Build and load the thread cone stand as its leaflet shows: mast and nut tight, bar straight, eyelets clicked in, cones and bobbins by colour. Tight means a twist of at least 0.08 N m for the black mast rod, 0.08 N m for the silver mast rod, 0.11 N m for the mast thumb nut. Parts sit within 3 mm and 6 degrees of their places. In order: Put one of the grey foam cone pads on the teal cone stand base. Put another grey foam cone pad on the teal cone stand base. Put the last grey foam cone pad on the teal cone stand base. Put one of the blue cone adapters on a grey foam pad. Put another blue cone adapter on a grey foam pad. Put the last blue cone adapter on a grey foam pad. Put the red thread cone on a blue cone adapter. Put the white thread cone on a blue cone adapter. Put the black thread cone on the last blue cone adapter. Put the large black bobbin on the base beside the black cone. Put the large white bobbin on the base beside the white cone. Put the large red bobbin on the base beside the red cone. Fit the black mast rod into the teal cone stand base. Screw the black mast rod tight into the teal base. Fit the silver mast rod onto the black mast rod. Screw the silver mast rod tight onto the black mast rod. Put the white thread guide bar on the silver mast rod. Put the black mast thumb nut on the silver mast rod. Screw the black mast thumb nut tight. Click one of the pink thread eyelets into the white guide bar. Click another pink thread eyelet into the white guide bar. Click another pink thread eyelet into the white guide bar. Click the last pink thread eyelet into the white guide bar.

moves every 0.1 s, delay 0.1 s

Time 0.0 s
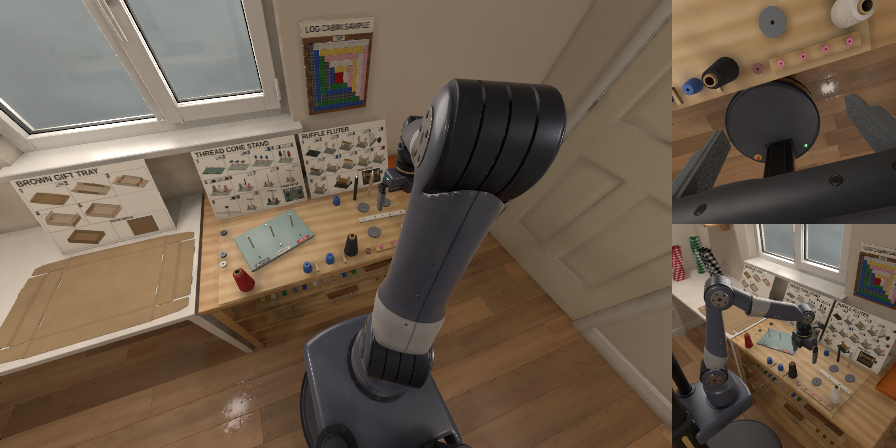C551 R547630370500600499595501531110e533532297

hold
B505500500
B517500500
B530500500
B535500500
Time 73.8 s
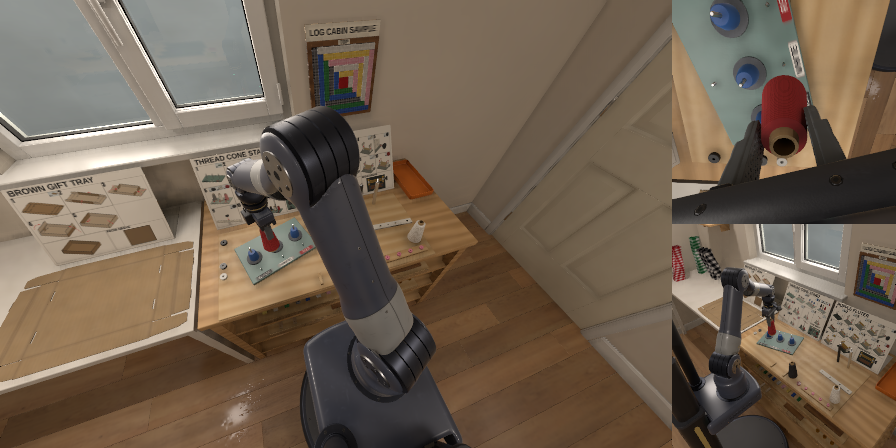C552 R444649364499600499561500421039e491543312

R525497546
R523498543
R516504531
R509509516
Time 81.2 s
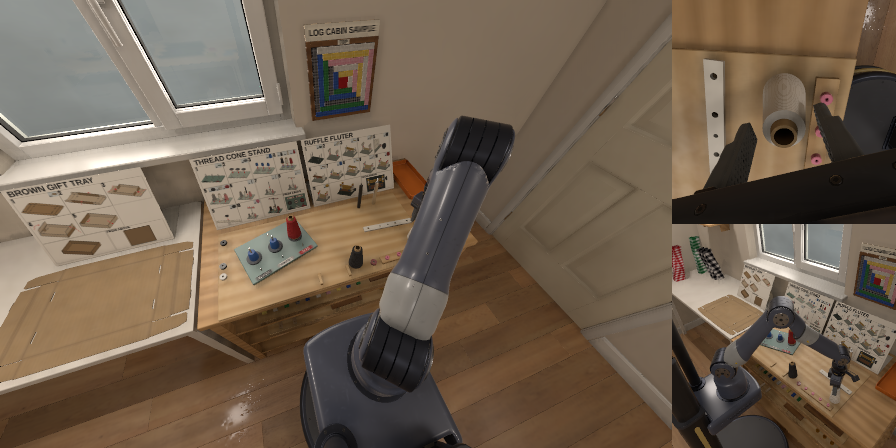C552 R578675384499600499561500421056e553555331

R500505499
hold
hold
R499499500500500499475
hold
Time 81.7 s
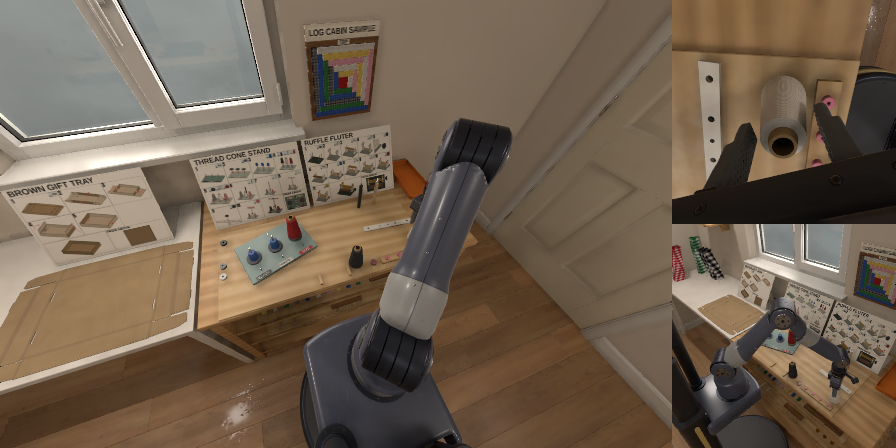C552 R578676384500600500561500421056e553556331

hold
hold
hold
hold
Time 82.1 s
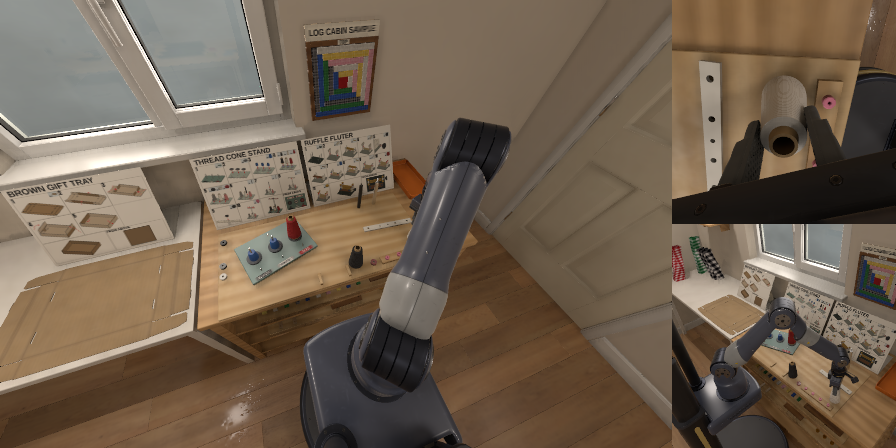C552 R578676384500600500561499421039e553556331

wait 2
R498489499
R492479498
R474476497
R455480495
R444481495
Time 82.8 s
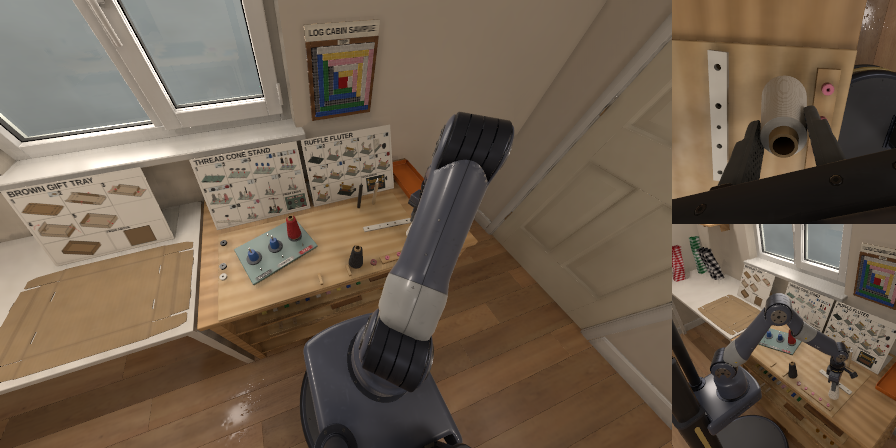C552 R573670384500600500561499421039e549551328

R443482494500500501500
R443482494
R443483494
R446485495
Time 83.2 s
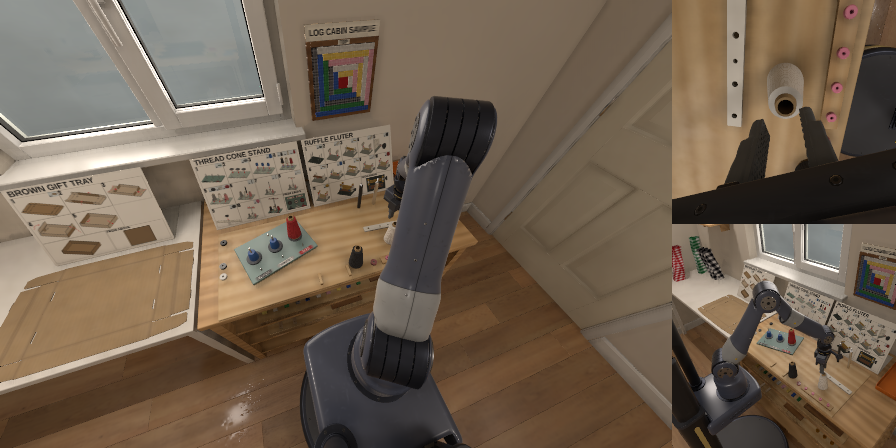C552 R545661381501600500561499421031e532542321

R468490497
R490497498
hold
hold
